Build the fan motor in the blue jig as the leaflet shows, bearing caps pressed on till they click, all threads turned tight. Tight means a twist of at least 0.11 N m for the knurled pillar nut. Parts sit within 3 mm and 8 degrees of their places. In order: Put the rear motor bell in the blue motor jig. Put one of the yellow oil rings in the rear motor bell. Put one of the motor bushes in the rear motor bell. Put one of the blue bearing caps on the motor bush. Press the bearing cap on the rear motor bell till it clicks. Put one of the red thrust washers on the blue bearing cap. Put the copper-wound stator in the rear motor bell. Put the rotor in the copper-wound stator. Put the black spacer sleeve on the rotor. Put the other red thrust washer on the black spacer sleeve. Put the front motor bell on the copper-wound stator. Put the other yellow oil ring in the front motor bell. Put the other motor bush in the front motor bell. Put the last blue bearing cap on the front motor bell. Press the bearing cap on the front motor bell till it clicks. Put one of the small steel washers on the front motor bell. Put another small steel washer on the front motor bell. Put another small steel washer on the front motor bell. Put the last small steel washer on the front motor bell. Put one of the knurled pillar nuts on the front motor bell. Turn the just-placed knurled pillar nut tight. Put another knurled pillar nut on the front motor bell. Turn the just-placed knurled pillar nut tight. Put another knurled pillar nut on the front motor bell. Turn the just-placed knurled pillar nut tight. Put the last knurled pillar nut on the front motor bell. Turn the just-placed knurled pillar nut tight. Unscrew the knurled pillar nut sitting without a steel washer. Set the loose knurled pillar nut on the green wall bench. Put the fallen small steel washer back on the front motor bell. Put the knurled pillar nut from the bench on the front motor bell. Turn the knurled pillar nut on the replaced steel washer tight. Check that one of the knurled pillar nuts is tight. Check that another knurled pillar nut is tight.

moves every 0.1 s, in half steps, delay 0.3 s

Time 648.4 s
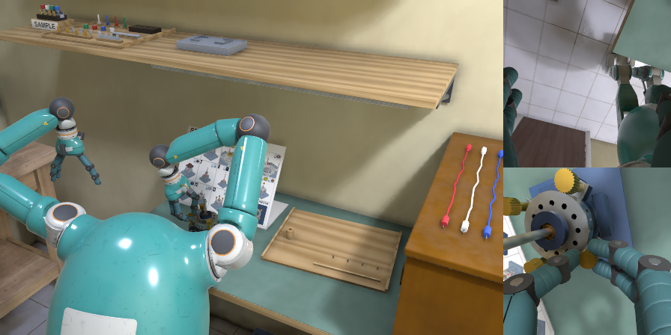C528 R453714567529595510430528435008t500486646i512509645m488512646e503630547 L362685577500600500598500479126t500575645i512426647m488426647e305662544

Rt500509496i500497499m500496499e504506504
R497500500497490500500t500503499i500499500m500499500e510520515
R497500500485452495500t500499500i500501500m500501500e523552538
R496500501472410490500t500498500i500502500m500503500
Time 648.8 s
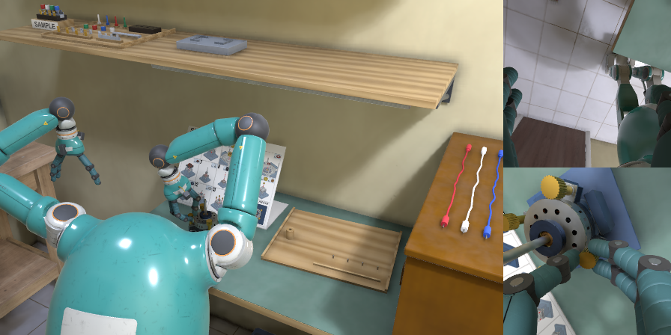C528 R453714567529595510426529439008t500486646i512509645m488512646e503630547 L362685577500600500598500479126t500575645i512426647m488426647e305662544

R497500503467390487500t500498499i500504500m500504500
R497500500465384485500t500497499i500504500m500505500
R497502500465386485500t500494499i500509500m500506500
R499502501465388485500i500508501m500505501e502522514
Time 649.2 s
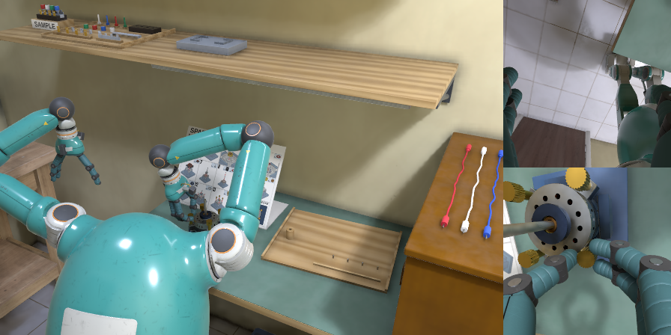C528 R452714567529595511483516403015t500482646i512513646m488515646e507640554 L362685577500600500598500479126t500575645i512426647m488426647e305662544

R500502500464386486500t500497500m500504501
R499500499464388486500
R499502499465388485500e502524514
R499502499467388487500
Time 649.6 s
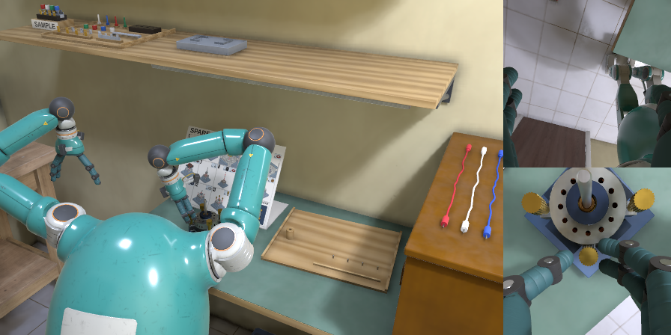C528 R452714567529595511554493416026t500477645i512520646m488520646e508646557 L362685577500600500598500479126t500575645i512426647m488426647e305662544

R500500497465386488500
R500500497464388486500
R500500497465388485500e497504503
R500500497465386485500t500505500i500496500m500496500e499496499
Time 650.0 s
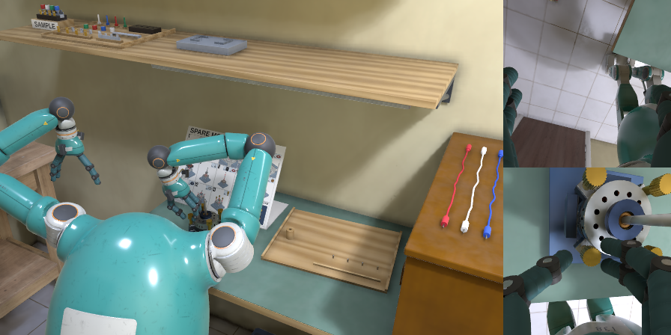C528 R452714567528595511596473489027t500477646i512521646m488521647e509652561 L362685577500600500598500479126t500575645i512426647m488426647e305662544

R501500499464386486500m500495500e502492496
R501502499464388486500t500505500i500496500m500495500e501498499
R503498500465388488500t500505500i500496500m500495500
R501500499465388488500t500505500i500496500m500495500e504506502
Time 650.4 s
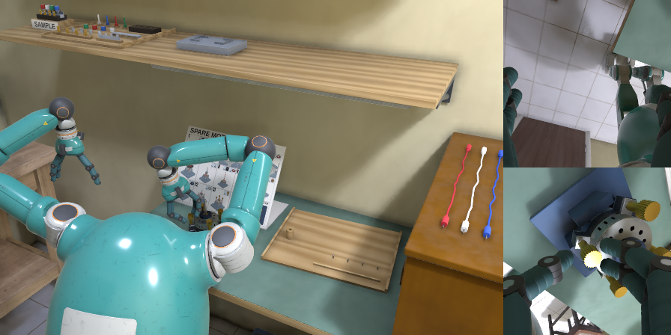C528 R452714566529595511566472570021t500480646i512518646m488518647e509653561 L362685577500600500598500479126t500575645i512426647m488426647e305662544

R501500501464386486500t500505500i500496500m500499500e501498499
R500498500468394485500t500505500i500496500m500501499e500498500
R500500500479434492500t500501500i500495500e500494497
R500500500496486498500i500495500
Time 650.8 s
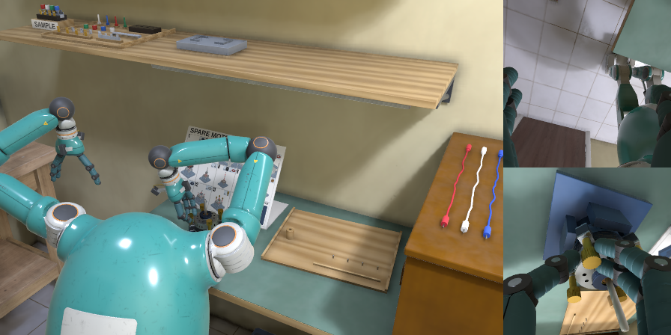C528 R452714566529595511488492599012t500486646i512514646m488515647e510653561 L362685577500600500598500479126t500575645i512426647m488426647e305662544

R500500500514544507500t500503499i500500499m500499500e498478489
R500502500528588510500t500508497i500498499m500496499
R500500500533610513500t500511496i500496498m500492498e494468484
R499500501536612514500t500512495i500493497m500491497
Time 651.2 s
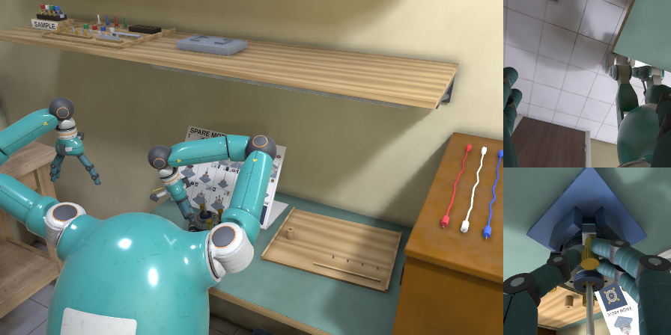C528 R452714566528595511473497596011t500486646i512511647m488517646e509651560 L362685577500600500598500479126t500575645i512426647m488426647e305662544

R499500501535610512500
R500500500533608513500m500491497
R501498501535610515500m500490497
R501498501536612514500t500509496i500492497
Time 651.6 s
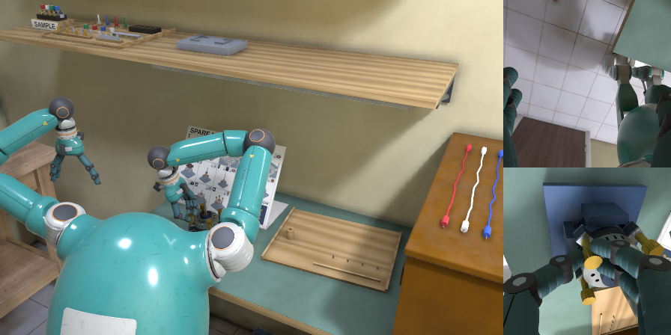C528 R452714566529595511552475582007t500489645i512511646m488516647e508645557 L362685577500600500598500479126t500575645i512426647m488426647e305662544

R501498501536614514500
R501498501536614514500e490468480
R500498500536614514500
R501498499536614514500e486466475
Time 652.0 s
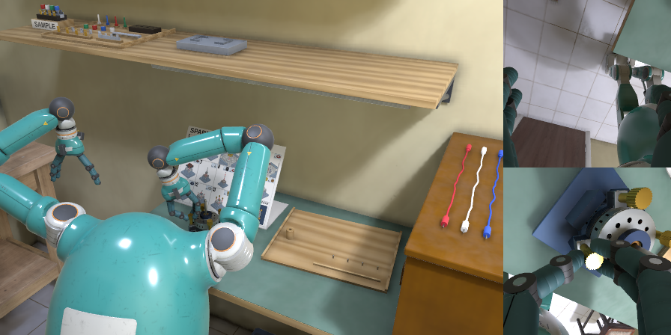C528 R452714567528595511596472497007t500490645i512511647m488515647e507640554 L362685578500600500598500479126t500575645i512426647m488426647e305662544

R500498497535612515500
R500498497533610513500e492480485
R497498497533608513500e493488493
R497498497533606513500m500494498e496494496
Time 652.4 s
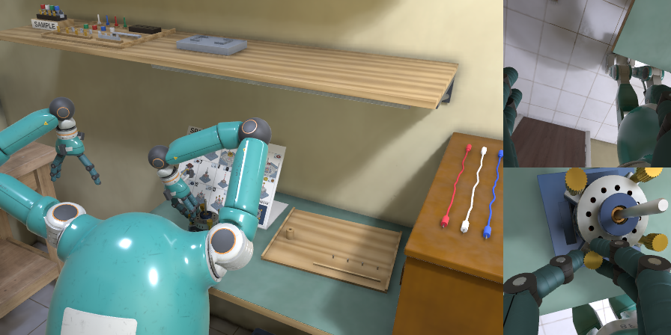C528 R452714567529595511569487428007t500489645i512511647m488514646e505633549 L362685578500600500598500479126t500575645i512426647m488426647e305662544

R497498497533608513500e498494494
R496498498533608513500e495492494
R496498498535606512500e497496497
R496498498536608514500e497496497
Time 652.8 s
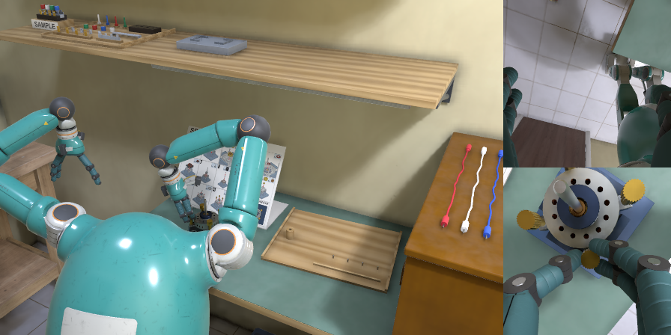C528 R453714567529595510495512401007t500488646i512509646m488513646e504632548 L362685577500600500598500479126t500575645i512426647m488426647e305662544

R496498498528584510500t500512495i500496498
R494498500514540507500
hold
hold
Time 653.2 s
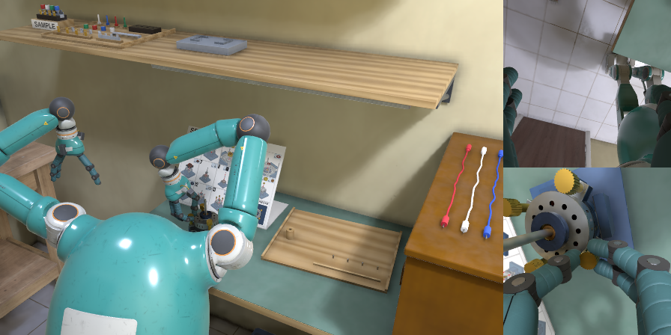C528 R453714567529595510430529435007t500487646i512508645m488513646e504630547 L362685577500600500598500479126t500575645i512426647m488426647e305662544

R500500500500500500500
hold
Rt500514494i500497499
hold
Rt500511496i500498500m500496499
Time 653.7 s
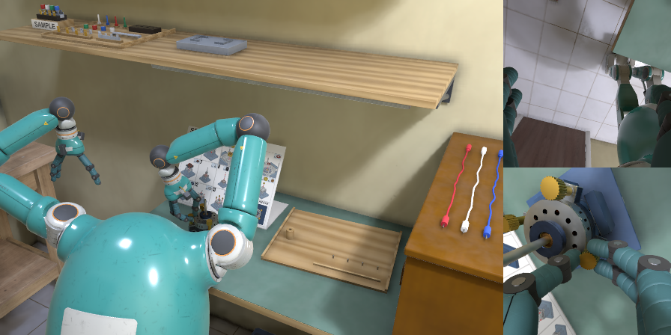C528 R453714567528595510426529439007t500487646i512508645m488514646e504630547 L362685577500600500598500479126t500575645i512426647m488426647e305662544

R497500500t500504499i500499500m500498500
R494500500499494499500t500499500i500501500m500501500e501512510
R494500500489460494500t500498500i500502500m500502500e518548538
R496500501475416490500t500498499i500503500m500503500
R496500504468394488500t500498499i500504500m500504500
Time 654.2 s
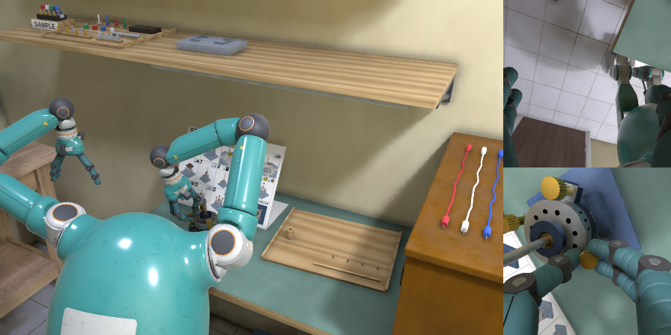C528 R453714567529595510427529438009t500485647i512509645m488514646e504631548 L362685577500600500598500479126t500575645i512426647m488426647e305662544

R496500501465388485500t500492498i500510500m500508500
R497500500465388485500t500493499i500510500m500505500
R500502500464386486500t500496499i500508501e505524514
R500502500464388486500i500503501
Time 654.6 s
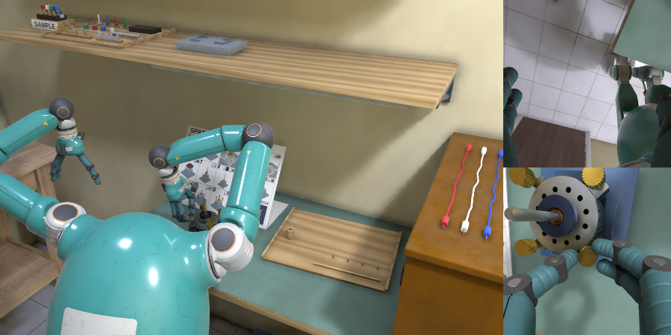C528 R452714567529595511489515402019t500481646i512515645m488519646e507641555 L362685577500600500598500479126t500575645i512426647m488426647e305662544

R499500499464386486500m500500501
R499502499465388485500e502526514
R499502499467386487500
R497500497465388488500
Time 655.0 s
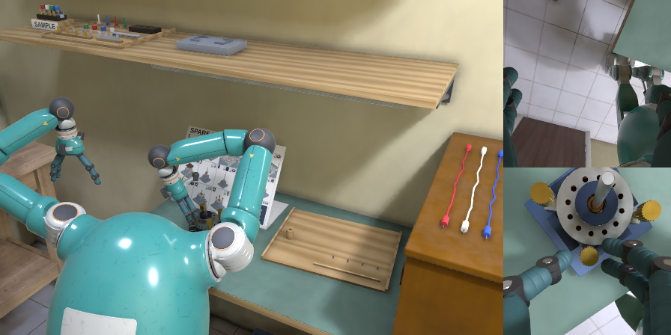C528 R452714567529595510574485435028t500477645i512522646m488522647e509647558 L362685577500600500598500479126t500575645i512426647m488426647e305662544

R500500497464386486500
R500500497465386485500e500504503
R501500499465388485500t500502500i500498500m500497499e497492497
R501500499464388486500t500504500i500496500m500494499e501498499
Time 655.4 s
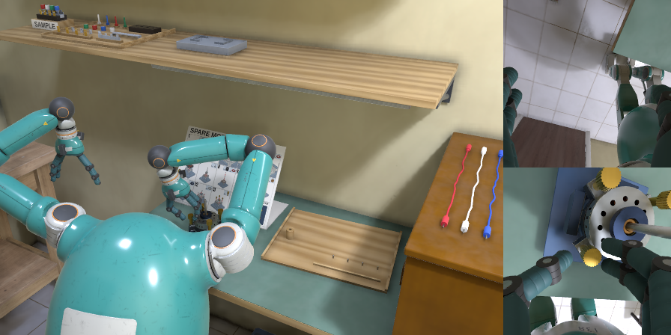C528 R452714566528595511594470518028t500477645i512522646m488522647e509654561 L362685577500600500598500479126t500575645i512426647m488426647e305662544

R501502499464386486500m500495500e503502500
R501500499465386488500t500504500i500496500m500496500
R501498499465388488500t500504500i500496500m500496500e501506501
R503500500464386486500t500504500i500496500m500499500e500496497
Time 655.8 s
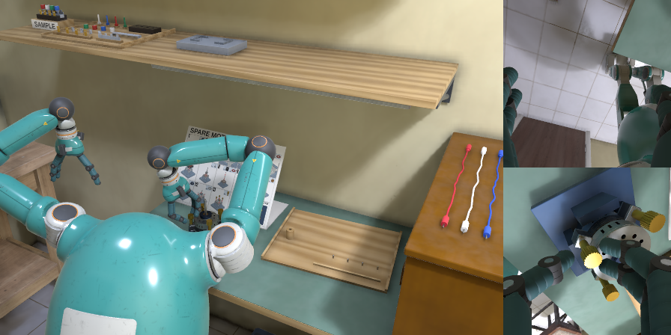C528 R452714566529595511553475581021t500480645i512519646m488517646e509653561 L362685577500600500598500479126t500575645i512426647m488426647e305662544

R501498501467390487500t500504500i500496500m500501500e501498499
R500500500478424490500t500504500i500496500m500501500e499496499
R500502500492474497500t500504500i500496500e498486494
R500500500510532505500t500499500i500496500
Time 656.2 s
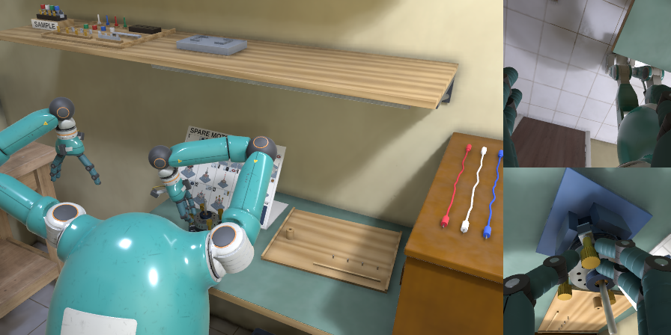C528 R452714566528595511472498596014t500485645i512514646m488516647e510654561 L362685577500600500598500479126t500575645i512426647m488426647e305662544

R500500500525582510500i500495500e497474487
R497500500532606512500t500503499i500499499m500497499
R499500501536614514500t500508497i500497498m500494498
R500500500536612514500t500511496i500495497m500491497e494470484
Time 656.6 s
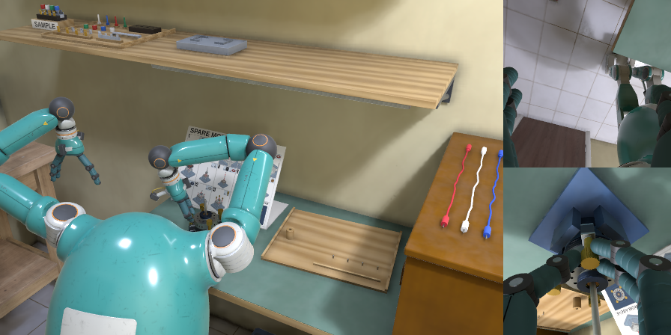C528 R452714566528595511488493599012t500485645i512510647m488517647e509650559 L362685577500600500598500479126t500575645i512426647m488426647e305662544

R500500500533610513500t500509497
R500500500533610513500i500495498m500491497
R501500501535612512500t500508497
R500498500536614514500
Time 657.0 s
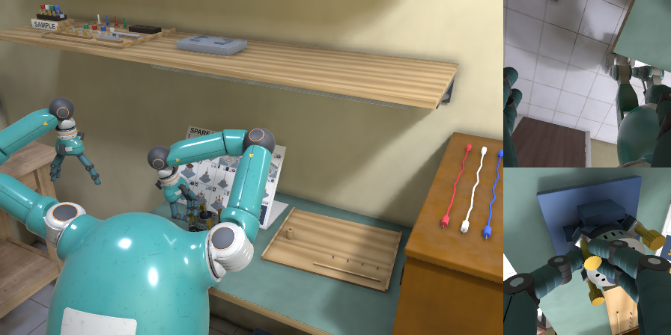C528 R452714566529595510573471563007t500489644i512509645m488516647e508644556 L362685577500600500598500479126t500575645i512426647m488426647e305662544

R500498500536612514500
R501498499535612515500e491468478
R500498497535612515500i500493497m500490497
R499498496533610513500
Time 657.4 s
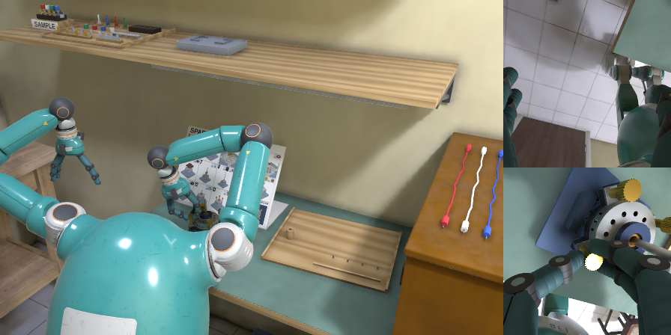C528 R452714567529595511596472491006t500489644i512509646m488516646e506639553 L362685578500600500598500479126t500575645i512426647m488426647e305662544

R499498496533610513500t500508497i500495498
R497498497533610513500e492486488
R496498496533606513500e495492494
R495498497535608512500e495496497
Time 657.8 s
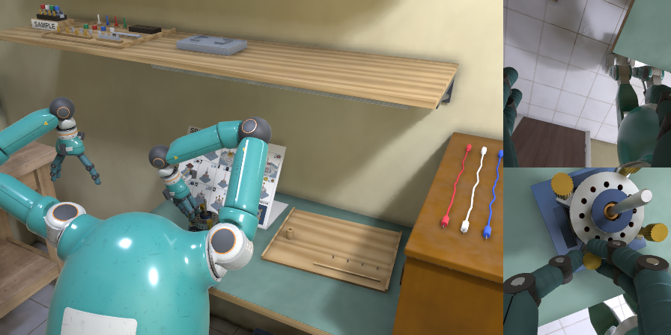C528 R453714567529595510556492418006t500488645i512508646m488515646e504633549 L362685578500600500598500479126t500575645i512426647m488426647e305662544

R495498497536608514500t500511495m500493498
R494500500535608515500e496494496
R494498500535608515500e500502503
R496498498529590512500
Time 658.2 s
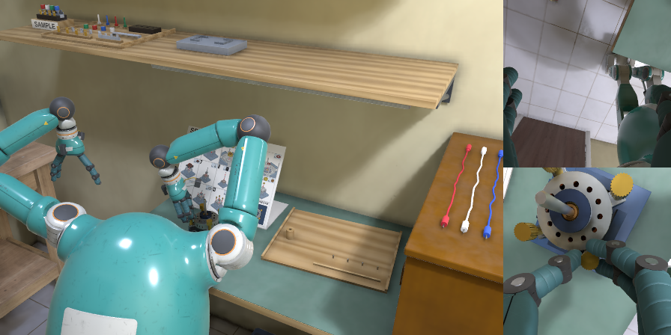C528 R453714567529595511470520407006t500487646i512507645m488514646e504631547 L362685577500600500598500479126t500575645i512426647m488426647e305662544

R496498498517548507500i500499500
R494498500
R496500501500502500500
R496500501500500500500
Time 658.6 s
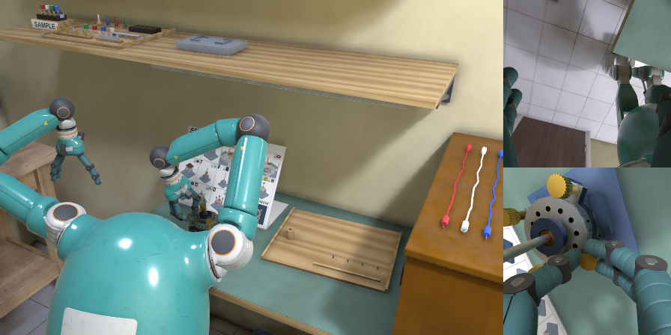C528 R453714567529595511427529438007t500487646i512506645m488514646e504630547 L362685577500600500598500479126t500575645i512426647m488426647e305662544

hold
R500500500500500500500
hold
hold
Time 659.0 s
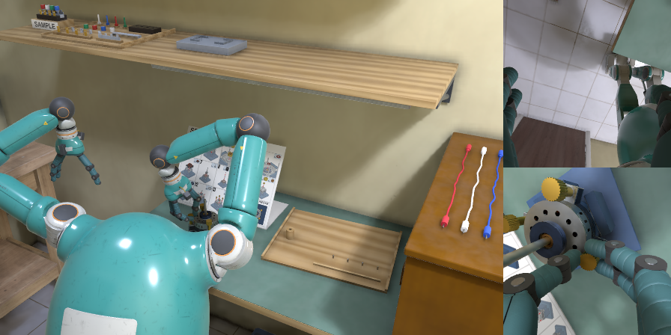C528 R453714567529595510426529439007t500487646i512506645m488514646e504630547 L362685577500600500598500479126t500575645i512426647m488426647e305662544

hold
R496500501t500509496i500501500m500495498
R494500500499490499500t500503499i500501500m500498500e503518516
R493500501486450493500t500499500m500501500e520552541
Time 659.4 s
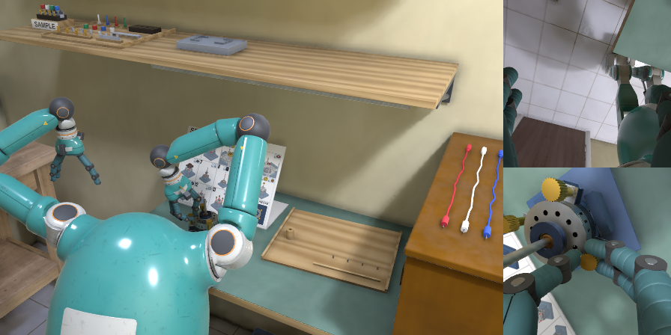C528 R453714567528595510426528439007t500487646i512506645m488515646e504630547 L362685577500600500598500479126t500575645i512426647m488426647e305662544

R494500502472410490500t500498499i500503500m500503500
R494500502467392487500t500498499i500504500m500504500
R494500500467386487500t500496499i500506500m500505500
R496500501464386486500t500493500i500512501m500507501e505528517
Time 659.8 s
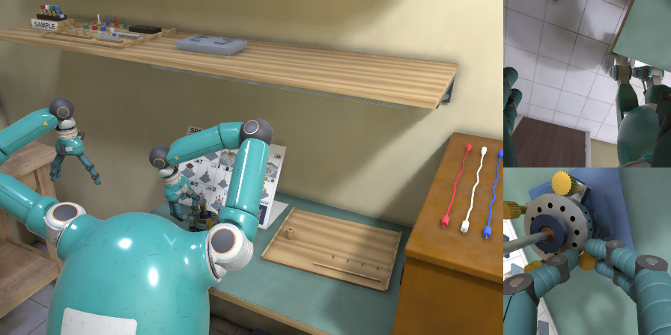C528 R453714567529595510462521410012t500483646i512509645m488516646e507638553 L362685578500600500598500479126t500575645i512426647m488426647e305662544

R499502501465388485500t500493499i500513501m500503500e502518511
R499502499465386485500t500497500i500509501m500501500
R499500499464386486500i500503501
R499502499464386486500t500501500
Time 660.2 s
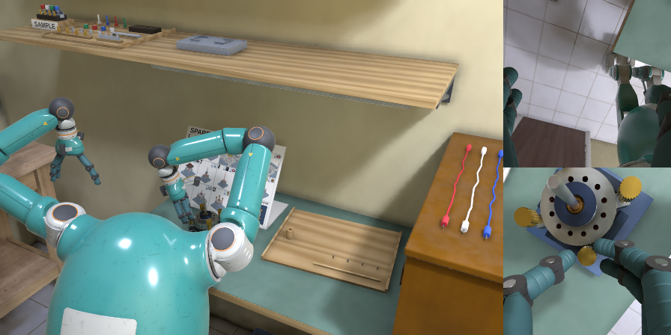C528 R452714567529595511535500406026t500477646i512519646m488522646e508644557 L362685577500600500598500479126t500575645i512426647m488426647e305662544

R499502499464386486500
R500500497467388487500i500499500e502524511
R500500497465388488500
R500500497465388485500e501502501
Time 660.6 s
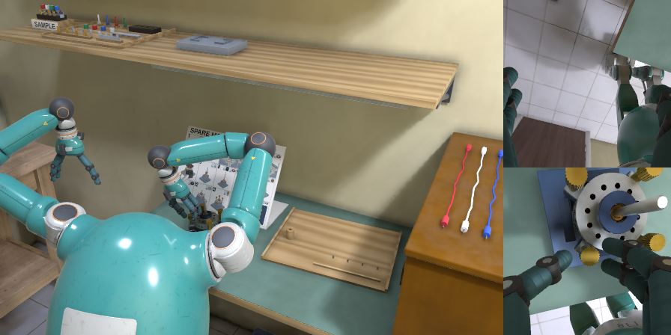C528 R452714567529595511591476467028t500477645i512522647m488521646e509651560 L362685577500600500598500479126t500575645i512426647m488426647e305662544

R500502500465386485500t500504500i500496500m500496500e499496499
R501498499464386486500i500495500e501498499
R501500499464386486500t500504500i500495500m500496500e503502500
R501500499465388488500t500504500i500495500m500496500
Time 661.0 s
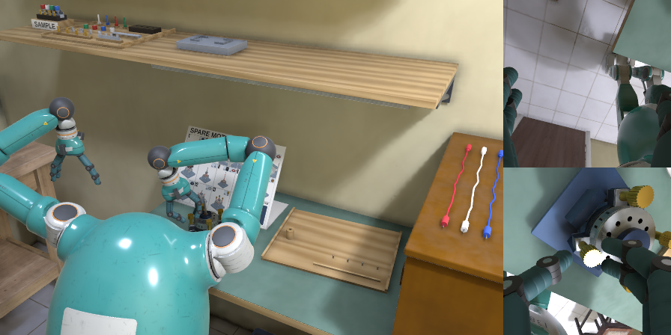C528 R452714566529595511580470552026t500478645i512521647m488521646e509653561 L362685577500600500598500479126t500575645i512426647m488426647e305662544

R501500499465388488500t500504500i500495500m500496500e501500499
R503500500465386485500t500504500i500495500m500499500e501498499
R501498499468394485500t500504500i500494500m500501500
R500500500479434492500t500504500i500499499e502526511
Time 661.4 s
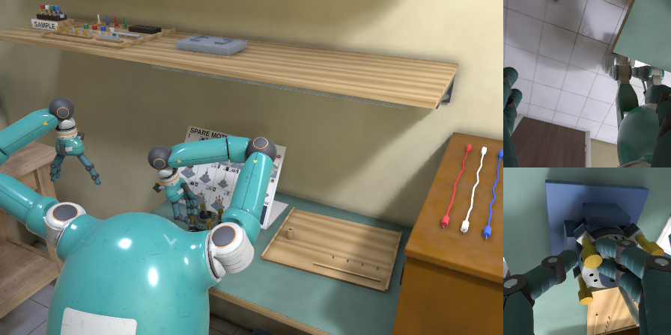C528 R452714566528595511509486599016t500483645i512515647m488516647e510654561 L362685578500600500598500479126t500575645i512426647m488426647e305662544

R500502500494486500500t500504500i500500499
R500502500512544505500t500501500i500498499m500499500
R500500500528588510500t500503499i500494499m500496499
R499500501535610512500t500506497i500492498m500493498
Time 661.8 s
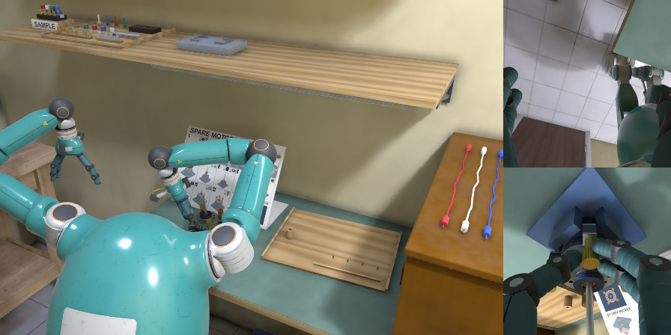C528 R452714566528595511466500594011t500487646i512513647m488517647e510657563 L362685577500600500598500479126t500575645i512426647m488426647e305662544

R499500501536614514500t500509495i500492497m500492497e497470487
R500500500536614514500t500509496i500492497m500492497
R500498500535612515500e498466483
R500498500535612515500
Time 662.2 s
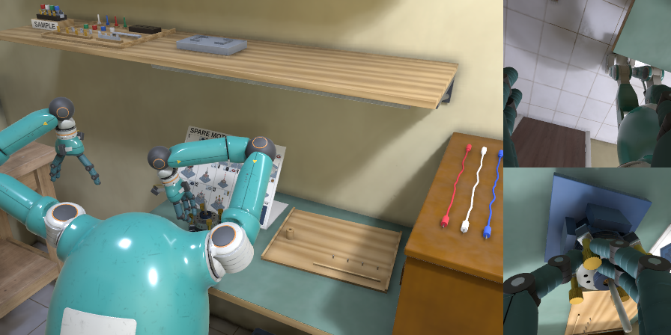C528 R452715566529595511544477587008t500488644i512510646m488516646e509652561 L362685578500600500598500479126t500575645i512426647m488426647e305662544

R501498501536612514500
R500498500536614514500e491466481
R500498500535614515500
R501498499535614515500
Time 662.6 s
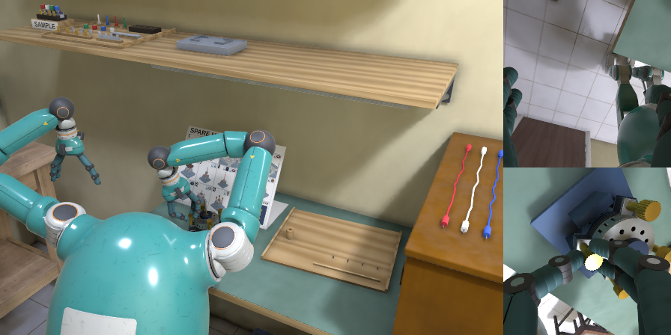C528 R452715567528595511591470528007t500489644i512510646m488516646e508646558 L362685578500600500598500479126t500575645i512426647m488426647e305662544

R500498497535614512500e490466480
R499498496535612512500
R497498497536612514500
R497496497535614515500e486464475
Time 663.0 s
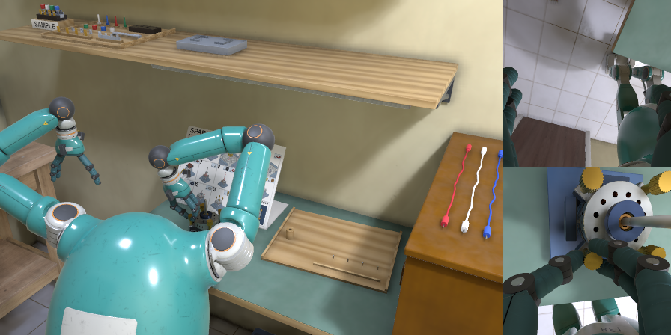C528 R452715567529595511580482443007t500489645i512509647m488515646e507639554 L362685578500600500598500479126t500575645i512426647m488426647e305662544

R497498497535612515500
R495498497536610514500e491480484
R495498497536608514500
R496498498535608515500t500511495m500494499e496490493
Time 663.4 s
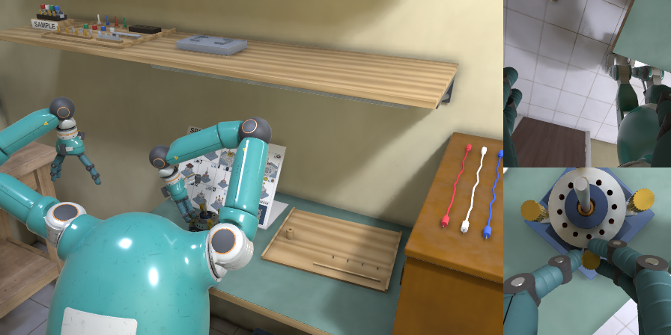C528 R453714567529595510500511401007t500488645i512508646m488514645e504632549 L362685577500600500598500479126t500575645i512426647m488426647e305662544

R494498500533604513500e503502503
R494498500522572510500
R494498500510530505500
hold
